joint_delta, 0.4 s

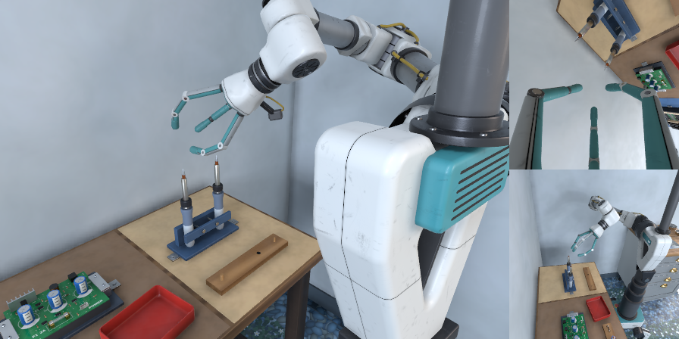R joints 103 40 -73 133 -117 82 155, 504 27 310, 69 36 -62, -49 87 -4, 54, tips 0 -34 199, 29 16 199, -29 16 199. Torso joints 296. Base. Camera -129 336 564, 72 -54 -44, -60 -80 1

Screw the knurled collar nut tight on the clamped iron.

R496501499505491498505501t500500500i500500500m500500500
